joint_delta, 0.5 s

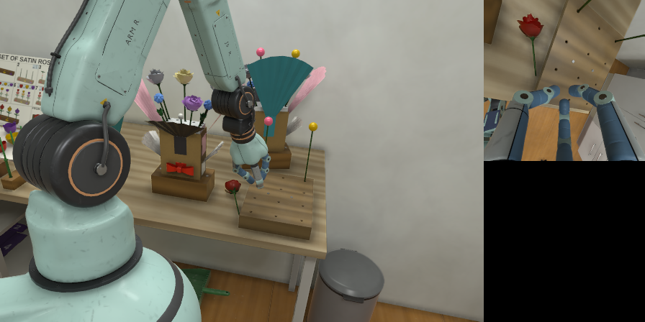R joints 55 25 130 3 0 68, 218 -395 82, 12 -35 -93, -59 -78 22, 17, tips 0 -16 146, 14 8 147, -14 8 146. Torso joints 273. Base. Camera -524 -73 570, 83 -31 -47, -31 -95 7

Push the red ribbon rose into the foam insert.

R442547531443373819500t500501500i500500500m500500500
